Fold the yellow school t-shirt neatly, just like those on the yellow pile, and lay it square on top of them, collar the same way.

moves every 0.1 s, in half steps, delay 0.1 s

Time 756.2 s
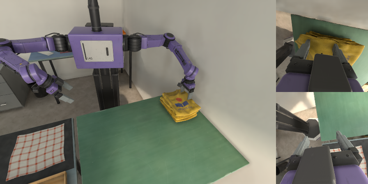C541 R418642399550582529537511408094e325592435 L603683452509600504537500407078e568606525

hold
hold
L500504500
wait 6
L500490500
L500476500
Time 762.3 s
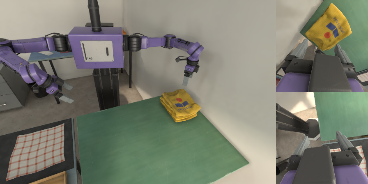C541 R418642399550582529537511408094e325592435 L594643443505600502445504417094e570606521

hold
hold
hold
hold
hold
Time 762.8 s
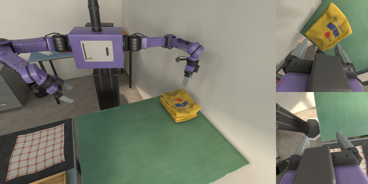C541 R418642399550582529537511408094e325592435 L594643443505600502445504417094e570606521

hold
hold
hold
hold
hold
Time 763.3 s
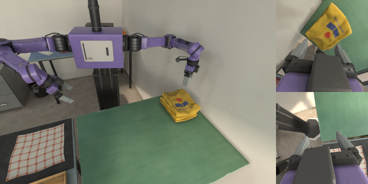C541 R418642399550582529537511408094e325592435 L594644443505600502445505417094e570606521

done
